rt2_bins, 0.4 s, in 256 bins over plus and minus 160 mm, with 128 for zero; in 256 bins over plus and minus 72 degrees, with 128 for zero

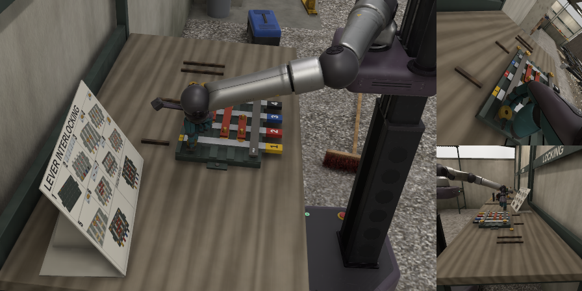R 561 208 62, 0 0 -100, -4 -100 0, 21, tips 15 29 124, 23 66 125, 7 64 125, -10 40 64, -21 39 58. Base. Camera 513 1410 951, -2 -80 -60, -100 -2 5

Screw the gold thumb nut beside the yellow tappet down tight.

0 128 128 127 129 128 79 241 128 130 127 128 126 127 128 127 127 128 128 126 128 128 126 128 128 128
